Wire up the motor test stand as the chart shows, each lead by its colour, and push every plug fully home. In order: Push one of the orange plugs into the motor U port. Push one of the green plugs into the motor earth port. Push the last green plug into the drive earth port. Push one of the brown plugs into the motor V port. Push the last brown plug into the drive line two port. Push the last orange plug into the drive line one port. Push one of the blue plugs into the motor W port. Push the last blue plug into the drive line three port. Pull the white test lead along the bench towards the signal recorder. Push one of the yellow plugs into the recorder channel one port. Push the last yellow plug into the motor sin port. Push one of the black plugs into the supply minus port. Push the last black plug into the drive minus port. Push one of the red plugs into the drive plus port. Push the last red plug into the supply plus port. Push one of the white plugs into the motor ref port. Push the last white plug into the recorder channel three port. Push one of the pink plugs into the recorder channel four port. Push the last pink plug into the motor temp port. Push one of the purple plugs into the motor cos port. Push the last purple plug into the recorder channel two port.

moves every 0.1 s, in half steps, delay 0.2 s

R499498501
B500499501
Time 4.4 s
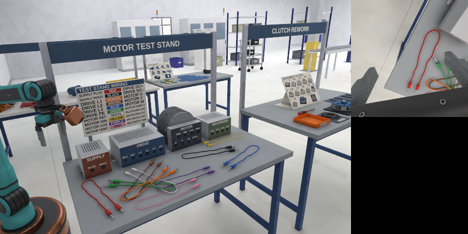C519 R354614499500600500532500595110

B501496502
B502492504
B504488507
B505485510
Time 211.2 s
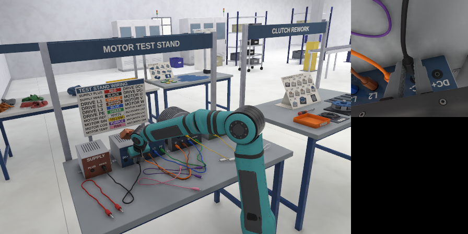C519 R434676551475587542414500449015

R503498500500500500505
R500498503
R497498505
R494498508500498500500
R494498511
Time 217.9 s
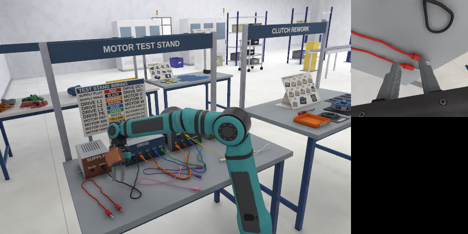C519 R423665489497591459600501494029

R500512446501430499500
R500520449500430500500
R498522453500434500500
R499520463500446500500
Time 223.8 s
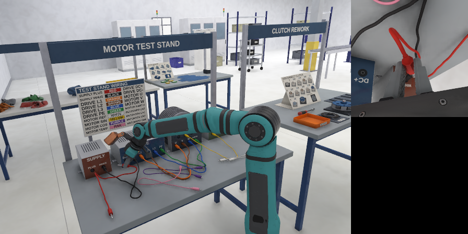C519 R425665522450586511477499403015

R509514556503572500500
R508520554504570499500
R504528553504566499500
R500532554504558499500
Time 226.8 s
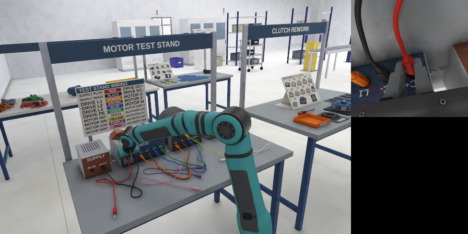C519 R419677552475587543413500450016

R490498519
R490498519
hold
hold
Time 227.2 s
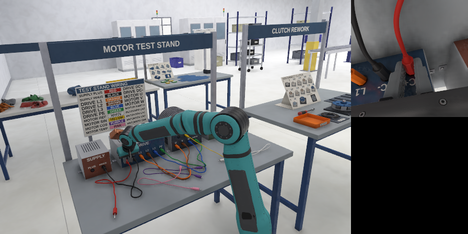C519 R418677554475587543413500450016

R494498514
hold
hold
R495498512505500503490
R497498505503500503500
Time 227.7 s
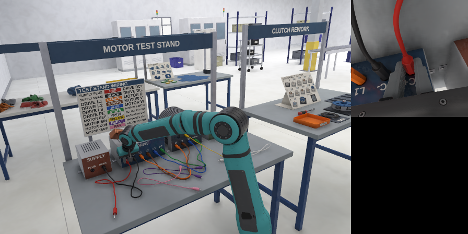C519 R418677554475587542413500450016

R500498500501500501500
R500498500500500500500
R500498500500500500512
hold
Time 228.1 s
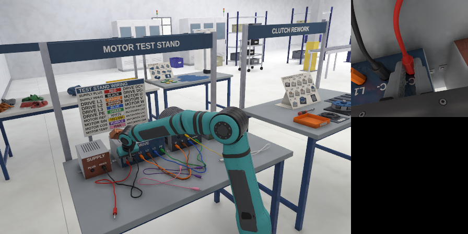C519 R418677554475587542413500450015

hold
hold
hold
hold
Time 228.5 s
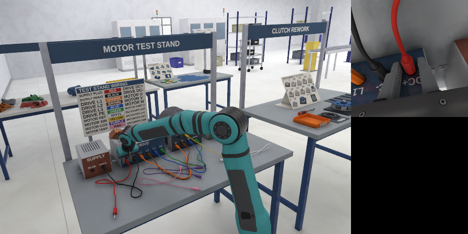C519 R418677555476587542413500450027

hold
R507482493
R511468485500498500500
R516448470500492500500
R517438456500484500500
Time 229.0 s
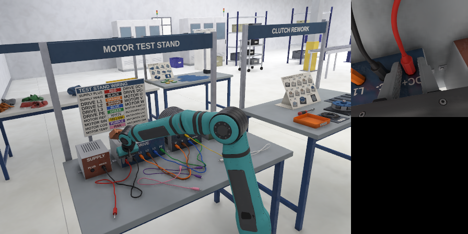C519 R418677555476587542413500450027

R513444443501468501500
R508456434501452501500
R504472429500438500500
R500482428500432500500
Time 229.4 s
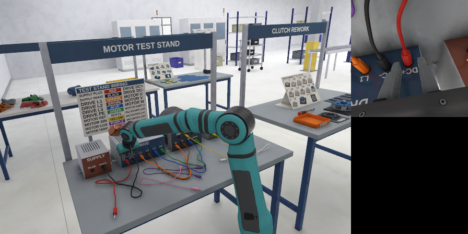C519 R420668548472587540418500443027

R500490425500428500500
R500494422499428501500
R500496422499426501500
R500498422499426501500
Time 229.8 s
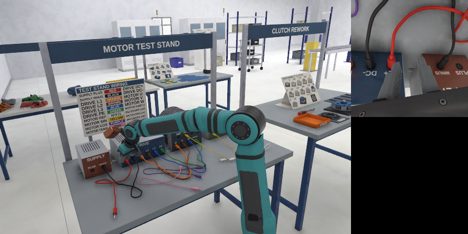C519 R420665536460587529443501418027

R500498422499426501500
R502496421499426501500
R502498421499426501500
R502498421497426500500
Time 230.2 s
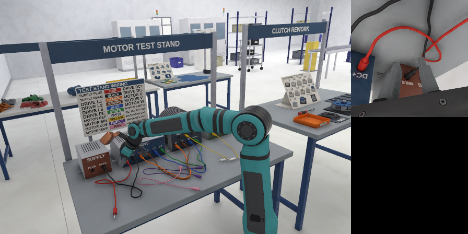C519 R420665524452587510481501402027

R502498421497426500500
R503498422497428500500
R505498421497428500500
R505498421497426500500
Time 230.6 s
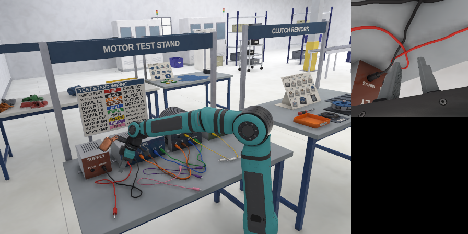C519 R420665511452587490523501403027

R505498421497426500500
R506498422497426500500
R506498422497426500500
R507498424497426500500
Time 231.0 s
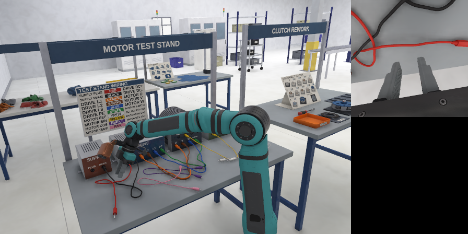C519 R420665498460587471560501420027

R507498424499426499500
R507498424499426499500
R509502425499426499500
R508508428499426499500
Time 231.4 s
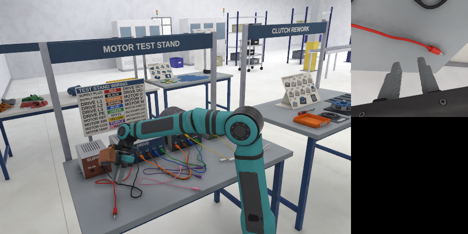C519 R421665486475587458587501451027

R507518432499428499500
R508524437497432497500
R506524449497444497500
R505520463499458499500
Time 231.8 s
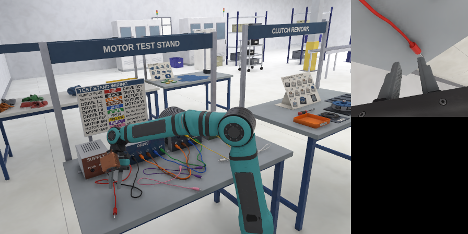C519 R421666474494587451600501490027

R505510479499474499500
hold
hold
hold
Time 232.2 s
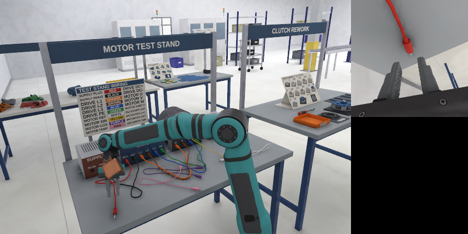C519 R422670467509587451598500517027

hold
R502510493
R504526486
R504548478
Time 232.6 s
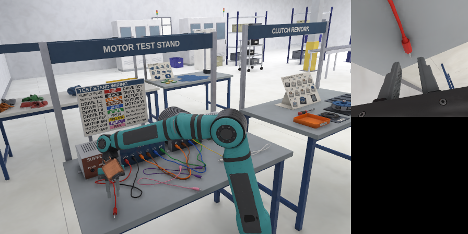C519 R422671467510587451598500520027

R504560475
R504562478
R504556483
R503540489
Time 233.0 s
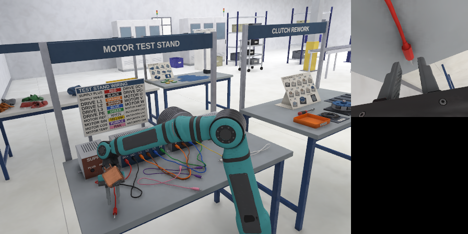C519 R422679463510587451598499520027

R505524493
hold
R503504497
hold
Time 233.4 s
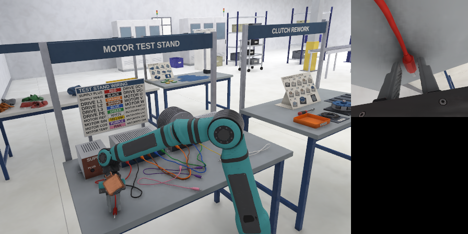C519 R422685462510587451598500519027

R501498499499500501473
hold
hold
R503496500501500501500
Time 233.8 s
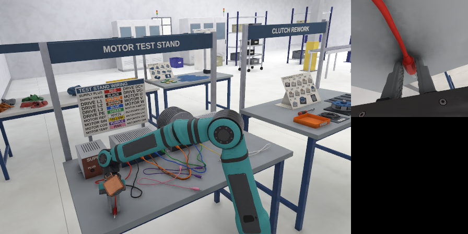C519 R423686461510586451598500519016

hold
hold
hold
R501484499
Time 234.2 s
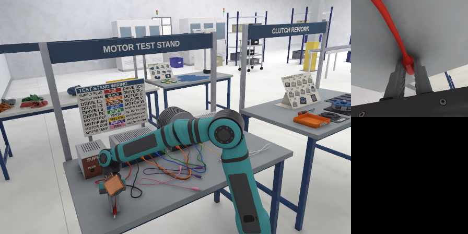C519 R423686461509587451598500519015

R500468500500502500500
R498446504499510499500
R494432508499522499500
R488430516500538500500
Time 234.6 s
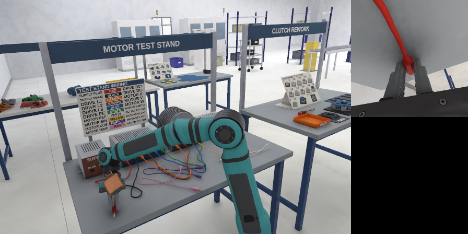C519 R422683462509587451598500519015

R482434522500554500500
R479442527500566500500
R477446531500572500500
R474454534500574503500
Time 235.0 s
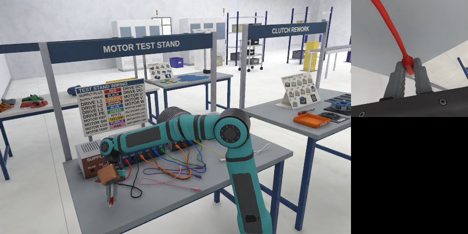C519 R420673464499587450600499497015

R471464539500574503500
R466476546500574503500
R464486550501574501500
R461494553501574501500
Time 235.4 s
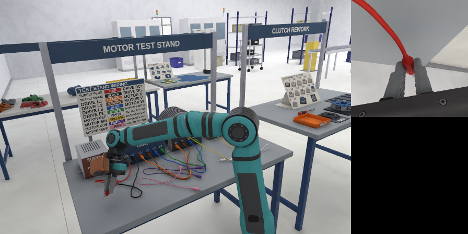C519 R415666470479586454590499456015

R463496554501574501500
R461496556501574501500
R463496557501574501500
R463498557503574503500
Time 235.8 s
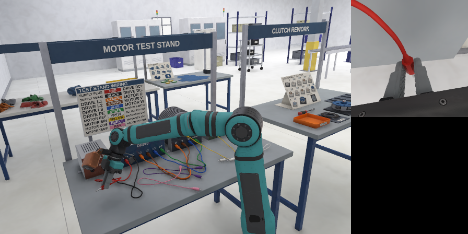C519 R409665479463587467565499424015

R463498557503574503500
R463498557503574503500
R464496559503574503500
R464496559503574503500
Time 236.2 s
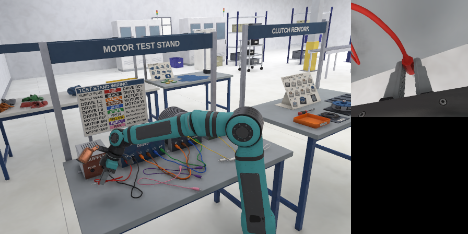C519 R403665487453587483533499406015

R465496557503574500500
R467498556503574500500
R467498556503576500500
R467500556504576502500
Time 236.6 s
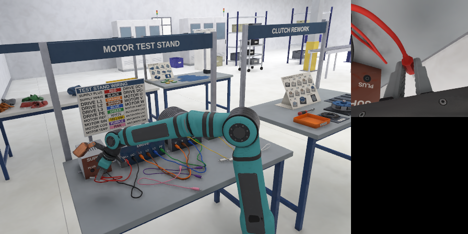C519 R397665497450586504491499400015

R467504553504574502500
R469512552504574502500
R471520552503574500500
R473528551503568500500
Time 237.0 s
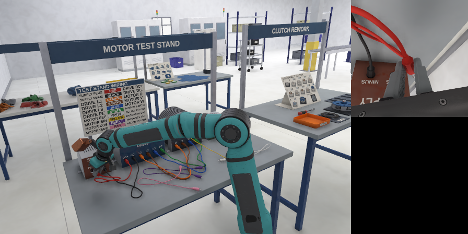C519 R392665506456586524451499413015

R473536551503560500500
R471542552503544500500
R472544549503528500500
R478536541
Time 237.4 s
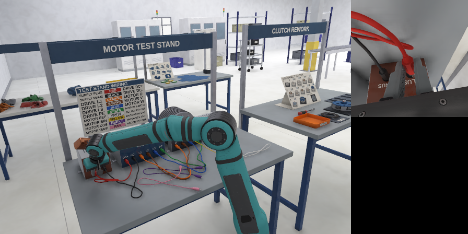C519 R387670514468586540421500438015

R486526529
R493510517500502500500
hold
hold
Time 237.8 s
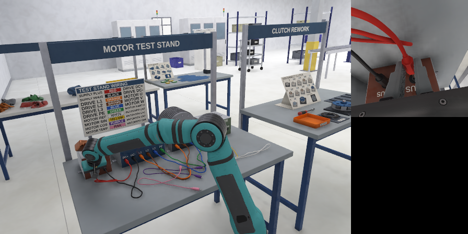C519 R382677521474586544414500448015

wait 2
R503496500501500501505
R500496503501502501500
R498494507
R495496510500502500500
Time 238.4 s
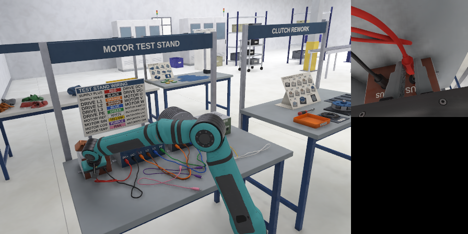C519 R382677523474586544414500449016

R495496512
R495496512
R495496512
R495498512
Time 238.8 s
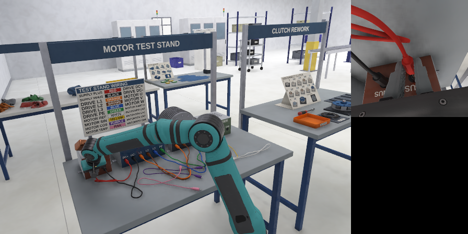C519 R381677524474586544414500450016

R495498512
R495496512
R494496514
R492496515
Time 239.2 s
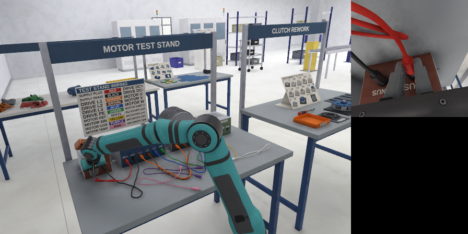C519 R380677526474586544414500450016

R493498517
R494498514
R493498517
R490498519
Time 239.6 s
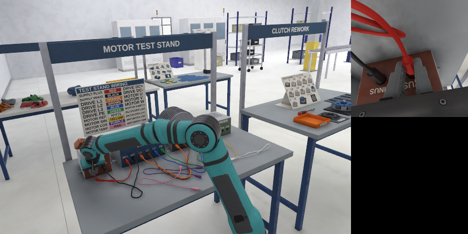C519 R379677528475586544414501450016

R489498521
R492498518
R492498518
hold
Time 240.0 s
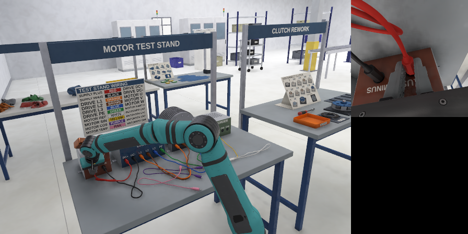C519 R378677530475586544414500450016

hold
R494498511503500503490
R498498504
R501496499501500501500
hold
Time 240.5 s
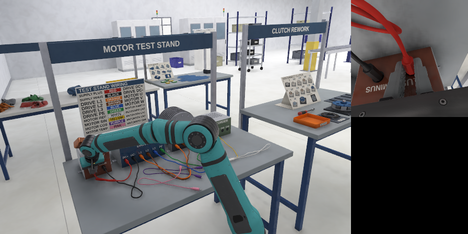C519 R377677530476587543414501450016

R501496499501500499511
hold
hold
R503496497501500501500
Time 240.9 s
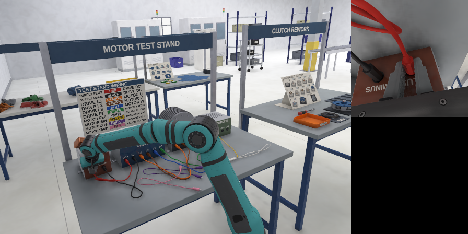C519 R377677530475587543414500450016

hold
hold
hold
hold
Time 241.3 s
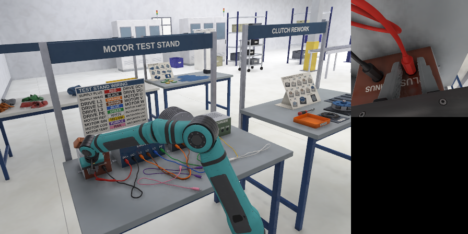C519 R377677530476587543414501450026

R507484493
R512470487499500501500
R530448479499498501500
R549436480499494501500
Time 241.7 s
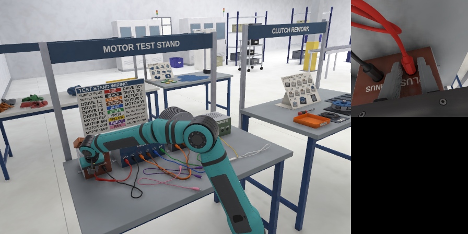C519 R377676530475587543414501450026

R583438491500486500500
R611454508500478500500
R635470522500472500500
R649484528500470500500
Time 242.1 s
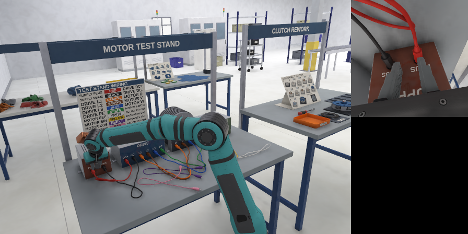C519 R386667527473587542416500446026

R654492532500468500500
R657496532500468500500
R657496532500468500500
R657498532500468500500
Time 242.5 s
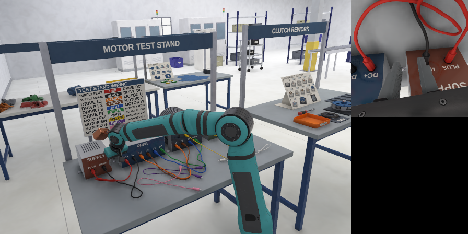C519 R410665532466587537427500432026

R657498532500468500500
R655498533500468500500
R655496533500468500500
R655496533500468500500
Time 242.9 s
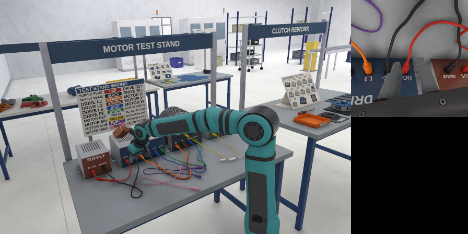C519 R435665537460587530441500420026

R657496532500468500500
R657498532500468500500
R657498532499468499500
R657498532500468497500
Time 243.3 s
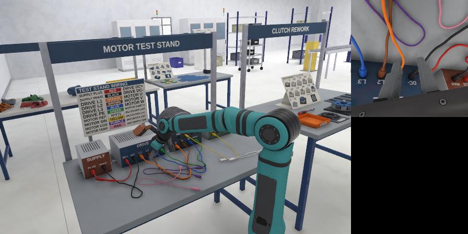C519 R460665543455586522456500410026

R655498533501468499500
R657498532501468499500
R657498532499468499500
R657498532499468499500
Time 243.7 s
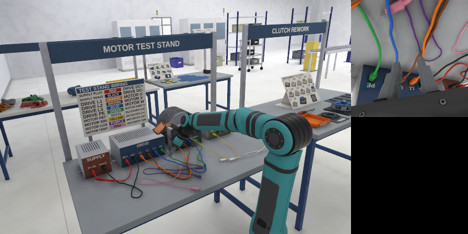C519 R486665548451586513474500404026

R655498533500468497500
R655500533500468497500
R657498532500468497500
R658498533500468497500
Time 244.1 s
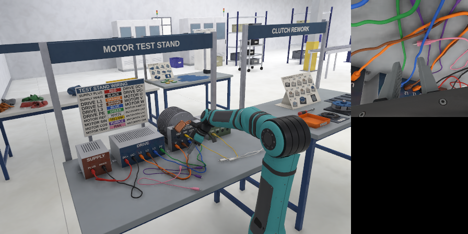C519 R508665553449586505489500401026

R658498533500468497500
R657502532497468497500
R653512530497468497500
R643522528497470497500
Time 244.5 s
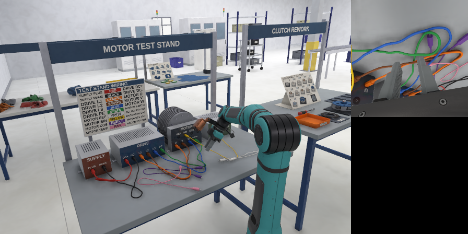C519 R537665559449586496510501400026

R616530522499476496500
R584530516499482496500
R549520507499488496500
hold
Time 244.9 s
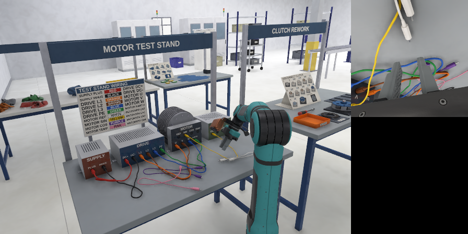C519 R558668563451586488525501403026

R508502500
R501500499
hold
hold
